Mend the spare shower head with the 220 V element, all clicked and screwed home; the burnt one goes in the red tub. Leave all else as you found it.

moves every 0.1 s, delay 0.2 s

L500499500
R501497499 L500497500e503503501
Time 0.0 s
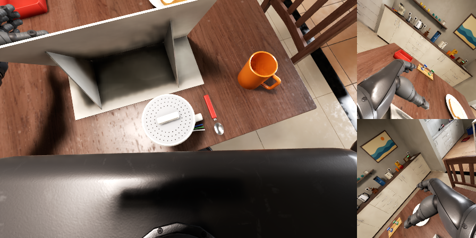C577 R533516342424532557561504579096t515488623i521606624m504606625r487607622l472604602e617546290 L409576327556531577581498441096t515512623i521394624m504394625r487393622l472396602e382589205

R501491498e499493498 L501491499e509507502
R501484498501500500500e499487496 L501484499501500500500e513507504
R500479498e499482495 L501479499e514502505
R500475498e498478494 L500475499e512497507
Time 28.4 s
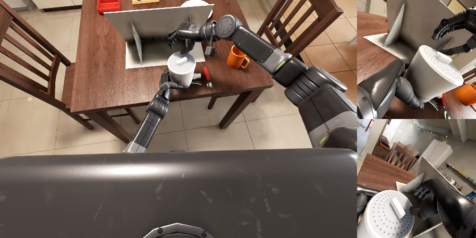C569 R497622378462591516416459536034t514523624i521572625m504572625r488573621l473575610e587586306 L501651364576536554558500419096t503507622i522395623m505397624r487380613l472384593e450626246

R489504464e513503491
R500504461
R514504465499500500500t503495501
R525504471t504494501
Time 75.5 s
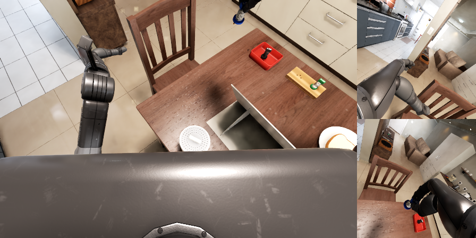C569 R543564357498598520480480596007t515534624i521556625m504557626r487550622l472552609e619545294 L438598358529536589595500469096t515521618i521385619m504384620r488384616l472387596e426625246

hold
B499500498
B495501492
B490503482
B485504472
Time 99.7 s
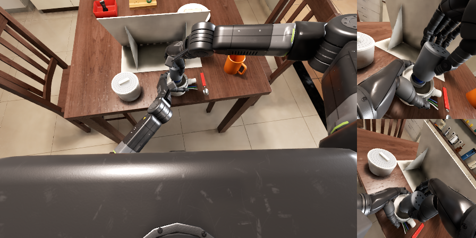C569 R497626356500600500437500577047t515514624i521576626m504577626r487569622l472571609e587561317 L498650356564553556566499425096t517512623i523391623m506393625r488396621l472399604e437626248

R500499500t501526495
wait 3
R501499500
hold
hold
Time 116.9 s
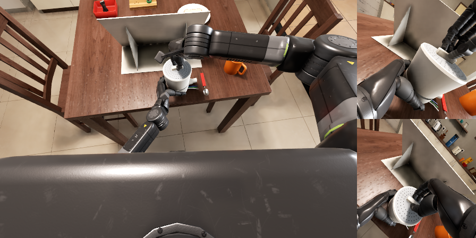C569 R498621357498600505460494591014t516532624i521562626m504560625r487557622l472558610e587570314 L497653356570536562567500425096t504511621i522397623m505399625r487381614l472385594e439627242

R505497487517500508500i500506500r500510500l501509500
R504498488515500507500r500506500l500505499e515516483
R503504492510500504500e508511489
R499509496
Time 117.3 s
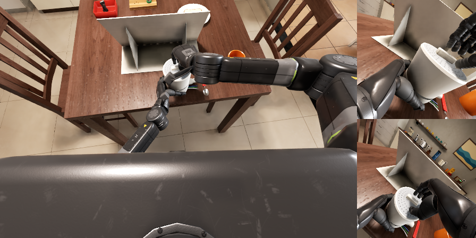C569 R500620352487595529462468587035t516522624i521572626m504572625r487569622l472572610e595578307 L497653356570536562567500425096t504511621i522397623m505399625r487381614l472385594e439627242

R488507498l500501500
R477505498
R469505505t500499500
R466504514e467505514
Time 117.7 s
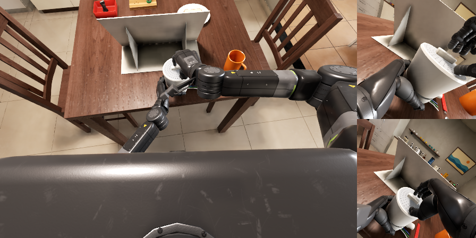C568 R499621350483591538463459583036t515522624i521572626m504573625r487573622l472575609e595581305 L497652356570536562567500425096t504510621i522397623m505399625r487381614l472385594e439627243

R473504525t500497501e472499514
R481503533t501496501e479496511
R494503537t501495502e490493508
R506503536t502494502e500492504
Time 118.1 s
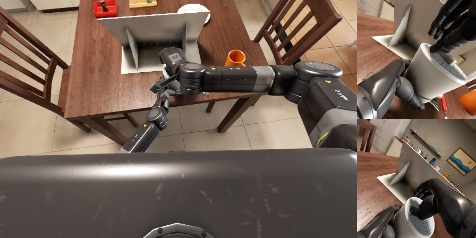C568 R488621354484591537463459584033t514524623i521572626m504573625r487573622l472575609e583583310 L497652356570536562567500425096t504510621i522397623m505399625r487381614l472385594e439627242

R520504530t502494501e512493499
R530504523t502494501e521493495
R536505511t500493501e528495490
R538504499t498492501e532496486
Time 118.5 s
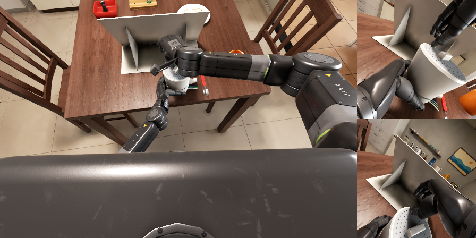C568 R489621370484591537463459584034t516524625i521572626m504573625r487573622l472575609e582579312 L497653356570536562566500425096t504510621i522397623m505399625r487381614l472385594e439627242

R534504484t497490501e533498482
R528503474t497489501e530501481
R515503465t498488501e521504484
R503504462t498488501
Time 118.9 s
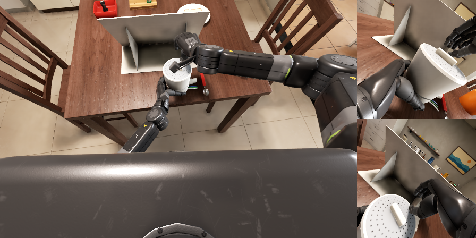C569 R501621371484591538463459583032t517526624i521572626m504573625r487573622l472575609e595577307 L497652356570536562566500425096t504510621i522397623m505399625r487381614l472385594e439626242

R489504464
R478505470t500489501
R468505480
R463505490t502489501e467511514
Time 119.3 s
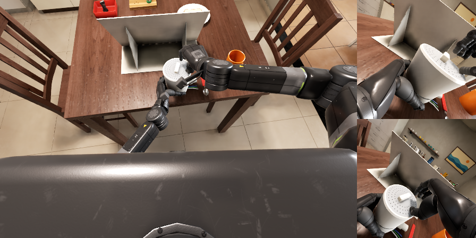C568 R506621358483591538463458583035t514523624i521572626m504573625r487573622l472575609e600579302 L497652356570536562567500425096t504510621i522397623m505399625r487381614l472385594e439627242

R463505504
R466505516
R475505527t504489501
R486506533e483496510
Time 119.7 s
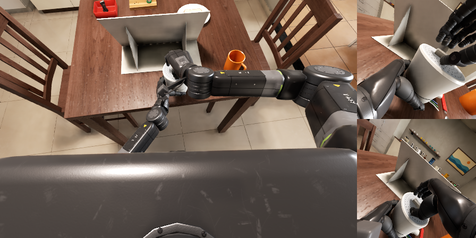C568 R492621352484591538463459583036t512522624i521572626m504573625r487573622l472575609e588584307 L497652356570536562567500425096t504510621i522397623m505399625r487381614l472385594e439627242

R500506536t506491501e494493507
R512507534t506493501e504493502
R524507528t505494500e515494497
R532507520t502495500e523495492
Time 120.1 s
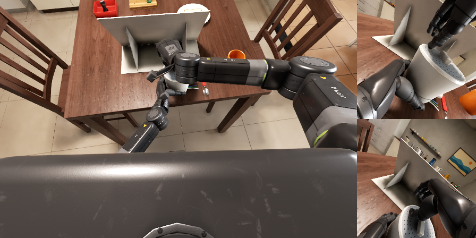C568 R485621365484591537463459583039t514518624i521572626m504573625r487573622l472575609e581581312 L497652356570536562567500425096t504510621i522397623m505399625r487381614l472385594e439627243

R538507507t498495500e530496488
R538505494t495494501
R532505480t494493501
R524504470t495491501
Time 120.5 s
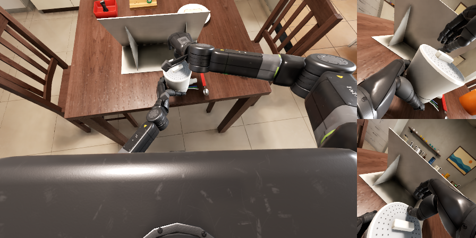C568 R495622373484591537463459584037t521521624i521572626m504573625r487573622l472575609e589578310 L497653356570536562567500425096t504511621i522397623m505399625r487381614l472385594e439627242

R511504464
R499504462t498490501e508508490
R489504468e497509497
R484502477e490509502
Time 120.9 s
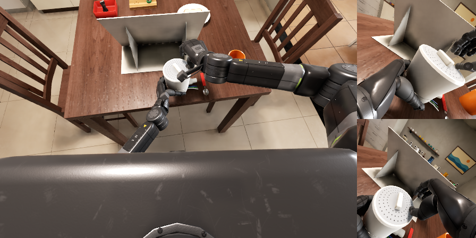C568 R507622362483591538463459583035t515523624i521572626m504573625r487573622l472575609e600579302 L497652356570536562567500425096t504510621i522397623m505399625r487381614l472385594e439627242

R487492486e491502505
R492483494498499499500t500491502e495492508
R494485503493498497500t501499501
R494495508487496493500t501506500
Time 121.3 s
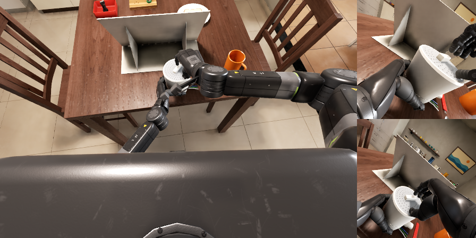C568 R502621352484591537463459584041t514517625i521572626m504573625r487573622l472575609e598581302 L497652356570536562566500425096t504511621i522397623m505399625r487381614l472385594e439627242

R493500511483495491500t501508499
R493501511483495491500
R493500511483496492500
R494500510484494492500
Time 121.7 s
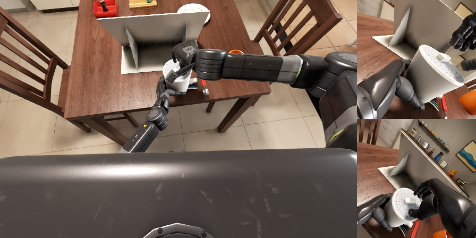C568 R500618354490597522457476587039t515518625i521572626m504573625r487573622l472575609e594574309 L497652356570536562567500425096t504511621i522397623m505399625r487381614l472385594e439627242

R496500506490485495500
R498500502496475498500
R500499500500471500500
R501499500501472500500e507488500
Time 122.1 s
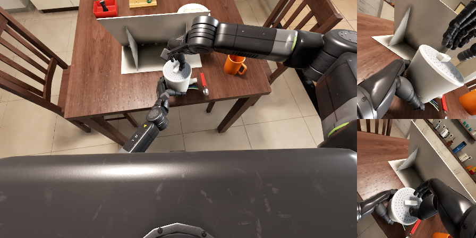C569 R498619357500600500444500583037t515521625i521572626m504573625r487573622l472575609e588566315 L497652356570536562567500425096t504511621i522397623m505399625r487381614l472385594e439627242

R501499500500483500500
R500499500500493500500
hold
hold
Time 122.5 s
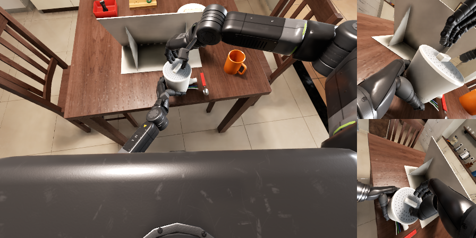C569 R498619357500600500419500558037t515521625i521572626m504573625r487573622l472575609e591562315 L497652356570536562567500425096t504511621i522397623m505399625r487381614l472385594e439627242

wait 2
R499500500
R499501500
hold
R500500500
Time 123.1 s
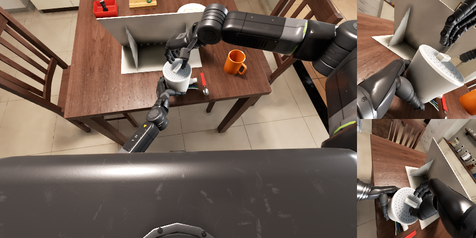C569 R498619357500600500418500557037t515521625i521572626m504573625r487573622l472575609e591562315 L497652356570536562567500425096t504511621i522397623m505399625r487381614l472385594e439627242

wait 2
R500503499500499500500t500505500i500494500m500496501r500494500l500494500
R500508499500498500500
R500511499500498500500t500505500i500494500m500495500r500494500
R500510500t500505500i500494500m500494500r500494500l500495500
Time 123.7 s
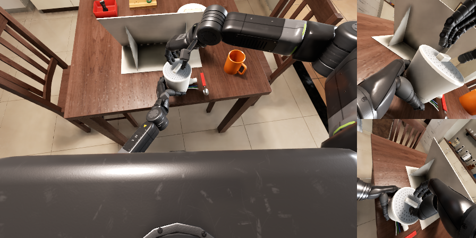C569 R498620356500600500417500556032t515523625i521570626m504571626r487570622l472572609e591562314 L497652356570536562567500425096t504511621i522397623m505399625r487381614l472385594e439627242

R500509500t500505500i500494500m500494500r500494500l500495500
R499506500t500505500i500494500m500495500r500494500l500495500
R499503499t500505500i500494500m500494500r500494500l500495500
Rt500506500i500494500m500494500r500494500l500495500
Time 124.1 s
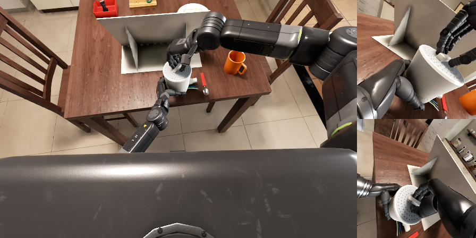C569 R499624356500600500417500555021t515528625i521563626m504565626r487563622l472567609e590565314 L497652356570536562567500425096t504511621i522397623m505399625r487381614l472385594e439627242

R500502500t500507499i500498499m500494499r500494500l500495500
Rt500506499m500499499r500500499l500495500
Rt501511497i500492498m500497499r501497499l501493500
Rt503528489i499482494m500492497r501495498
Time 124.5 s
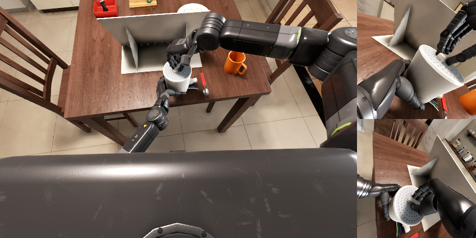C569 R498624357500600500416500555012t515532625i521559626m504559626r487557623l472560609e590565314 L497652356570536562567500425096t504511621i522397623m505399625r487381614l472385594e439627242

Rt506542477i498474488m501487494r501493497
Rt506545473i498472486m501486493r501492497
Ri497472486m501486493l500498500
R501502499499502500500
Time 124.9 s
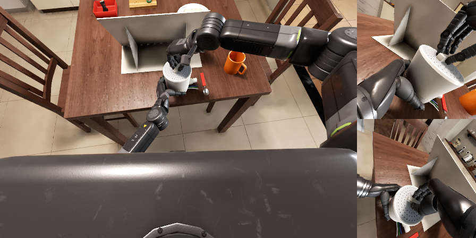C569 R498624357500600500416500555008t515535624i522557626m504558625r487557622l473554609e590565314 L497652356570536562567500425096t504511621i522397623m505399625r487381614l472385594e439627242

R500502499499509500500
R500502499500518499500t506544473
R500502498500528499500
R500502498499534499500
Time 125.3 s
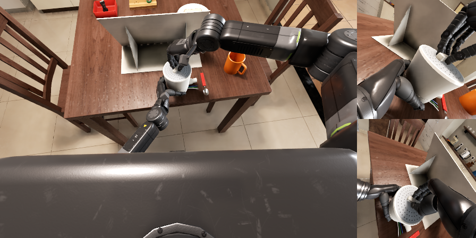C569 R498624357499600500419499559007t516535624i522557626m504558625r487556622l473552609e590565314 L497652356570536562567500425096t504511621i522397623m505399625r487381614l472385594e439627242

R500502499499535500500
R500502499500532499500e483509504
R500502499500528499500
R500502499499526499500m501483492r501492497
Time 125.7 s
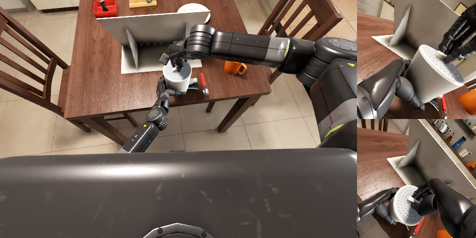C569 R498624357499600500457499590008t514535624i522557626m504559626r487556622l473552609e587571314 L497652356570536562566500425096t504511621i522397623m505399625r487381614l472385594e439627242

R501502499499524500500
R501502499499523500500
R501502499499520499500t513544473i497476487m500481491
R501502498499519499500
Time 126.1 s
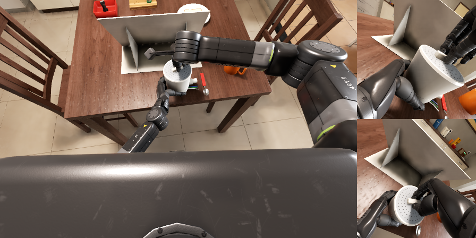C569 R498624357499600501491499600007t510535624i522554625m506561626r487556622l473552609e580574315 L497652356570536562566500425096t504511621i522397623m505399625r487381614l472385594e439627242

R501502498499518500500
R501502498499516500500e487503502
R501502498499510500500t517545473i498478489m496479491r502490496
hold
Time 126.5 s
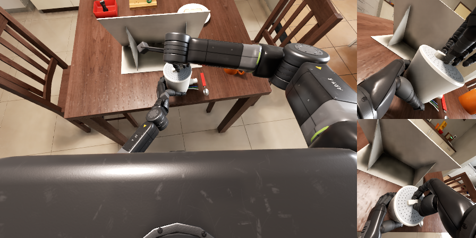C569 R498624357500600501516499599007t508535623i522553625m509561626r486557623l473552609e573577316 L497652356570536562566500425096t503511621i523397623m505399625r487381614l472385594e439627242

hold
R501502498499506500500t519545472m494479490
R500502498499511500500
R500502498499512500500t520545472r502489495
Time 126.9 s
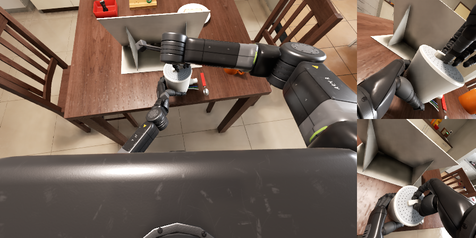C569 R498624357500600501522499598007t508535623i521553625m511561626r486557623l473552609e571576317 L497652356570536562566500425096t503511621i523397623m505399625r487381614l472385594e439627242

R501502498499511500500t521545471m499481491
hold
hold
Rt521546471m499478490
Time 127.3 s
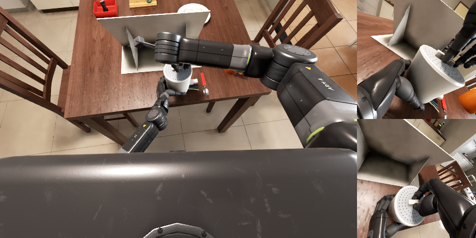C569 R498624357500600501534499594008t508535624i521554625m505562626r486556622l473552609e568578317 L497652356571536561566499425096t503511621i523398623m504400625r487381614l472385594e438627242

hold
Rt518537481i499483492m499484493r502492497 Lt502472504i499515502m499516499
R500502499499496500500t507513496i500494498m500494498r501497499 L500499500t500491502i500505501m500506500
R500502499499489500500t500499500i500501500m501500500r500501500l500501500 Lt500501500i500499500m500499500
R500501499499485500500t500499500i499501500m500502500r500502500l500502500 L501499500t500501499i500499500m500499500r500498499l500499499
R500498499499485500500t500499500i499502500r500503500l500503500 Lt500502499i500498500m500498500r500497498l500498498
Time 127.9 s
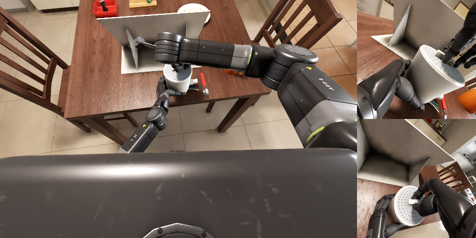C569 R498624357500600501530499595009t509534624i522554626m507562626r486556622l473552609e568578317 L497652356570536561566499425096t503511621i523397623m504399625r487381614l472385594e438626242

R500486498499490500500t500498499i499502499m500503500r500503500l500503500e510488502 Lt500502498i500498500m500498500r500496497l500497497
R501472497500496500500t501494499i499506499m500506500r500506499l500507500e507484505 L499498498t501505498i500495500m500493499r500494495l499494494
R503468493503495501500t503490500i500513499m499510500r501511499l500512500e511485503 L490497490t504512495i499488495m500486495r500491493l498493492
R506475488505490502500t504489501i500514500m498511500r502510499l499514501 L480495481t507517491i499484491m500485492r500492494l498495494
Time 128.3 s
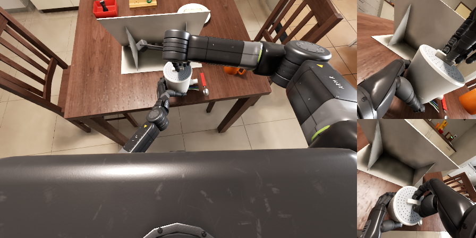C569 R498621356500600500513500599014t509532623i521558625m507565626r486559622l473555609e573575316 L497653355570536562567500425096t503514619i523394623m504396625r487378612l472384593e439627242

R508480486507486502500t504493501m498506499r502510500l500510500 L472488474t509514492i498489492m500487492r500495496l499495495
R509486484508485502500t503497501m499501500r501505500l500510500 L469481471t507507496i499493494e462492475
R509488483509484502500m499497500 L470473473t507501500l499496495e458489479
R509489482509484502500 L474467477t504497501e460488484
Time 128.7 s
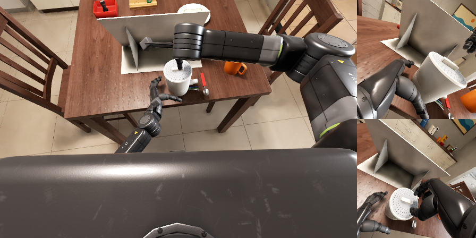C569 R501611352497600508498492600037t513521624i521572625m505575625r487572621l472569609e580570316 L488649347569536562567500426096t511531611i521379617m504380617r487370605l470378587e432626235

R510490483508484502500t501500500 L480469482t500496501l500500501e468489489
R510490483508484502500 L485474486t499497501r500502501l501502502
R509490485507485502500 L492485492t499498501r500503502l501503504
R507492487506488502500 Lr500504503l501503503
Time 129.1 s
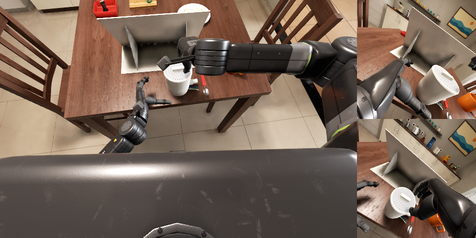C569 R505606345491598520475479595036t515521625i521572625m504572625r487573621l472575609e593569311 L478637338570536562567500426096t515529613i521378614m504378615r487369605l470376584e416621228

R505496493503493501500 Lr500504504l501502502
Lr500504504l501503503
R499500500500500500500 Lr500504504
hold
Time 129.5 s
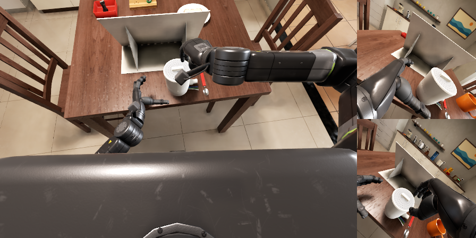C568 R507604341486596525463471588036t515521624i521572625m504572625r487573621l472575609e602567306 L477634337570536562567500425096t515528614i521378614m504378615r487374608l471380589e412619227

hold
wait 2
R501499501 L499500500
R501499502
hold
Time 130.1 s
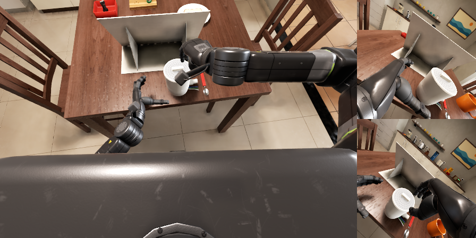C568 R507604341486596525463471588036t515521624i521572625m504572625r487573621l472575609e603567306 L477634337570536562567500425096t515528614i521378614m504378615r487377612l472382591e413619227

hold
hold
hold
hold
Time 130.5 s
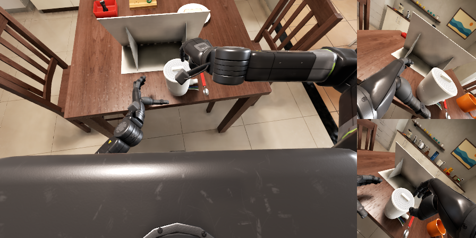C569 R507604341486596525463471588036t515521624i521572625m504572625r487573621l472575609e603567306 L477634337570536562567500425096t515528614i521378614m504378615r487377612l472382591e412619226

hold
hold
hold
hold
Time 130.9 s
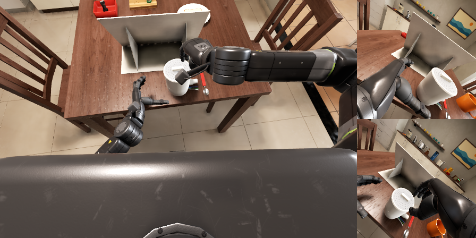C568 R507604341486596525463471588036t515521624i521572625m504572625r487573621l472575609e603567306 L477634337570536562567500425096t515528614i521378614m504378615r487377612l472382591e412619226

hold
hold
hold
hold
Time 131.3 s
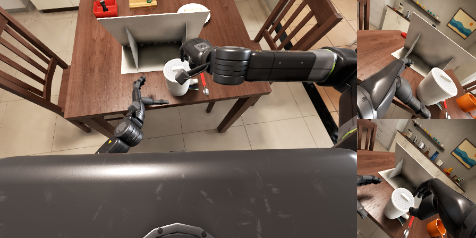C569 R507604341486596525463471588036t515521624i521572625m504572625r487573621l472575609e603567306 L477634337570536562567500425096t515528614i521378614m504378615r487377612l472382591e412619226

done
